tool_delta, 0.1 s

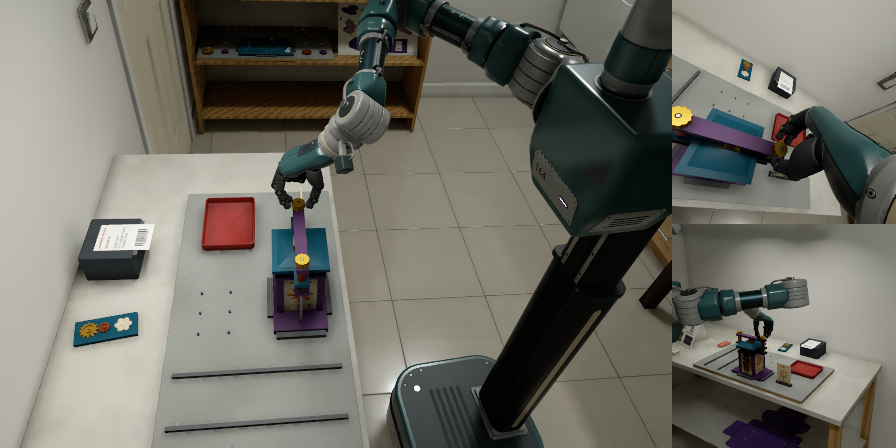R -31 681 727, 0 100 -2, -99 0 12, 26, tips 15 26 124, 24 67 126, 6 67 126, -10 40 66, -21 39 59. Base. Camera 916, 4 71 70, 100 -6 0

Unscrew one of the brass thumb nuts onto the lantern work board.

R502501500499499559495t500504500i499495500m500496500r500500499l500500500 B500500500
